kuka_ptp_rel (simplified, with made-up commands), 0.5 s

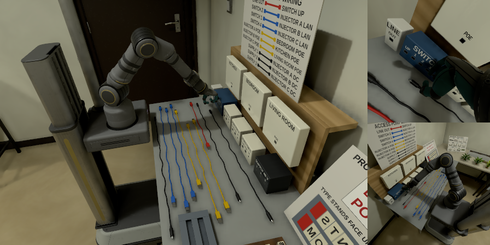R joints 24 35 39 117 -107 14 106, 519 108 812, 0 15 -99, 100 3 0, 8, tips 14 25 91, 15 55 92, 5 36 62. Torso joints 495. Base. Camera 232 -929 1455, 10 81 -58, 98 -17 -7

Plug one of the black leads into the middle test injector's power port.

PTP_REL {A1 2.12, A2 10.77, A3 2.40, A4 -2.16, A5 -14.51, A6 6.12, A7 7.97}
GRIP(8.2)
